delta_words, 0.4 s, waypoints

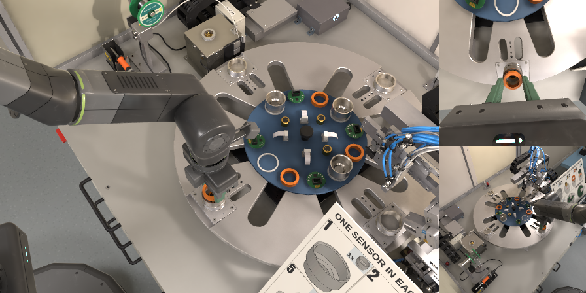R -38 813 385, 0 100 0, 59 0 -81, 38. Base. Camera 877, -2 86 51, 100 3 0

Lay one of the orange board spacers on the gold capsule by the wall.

R down 6 tipaway 0 close 10 B500500500
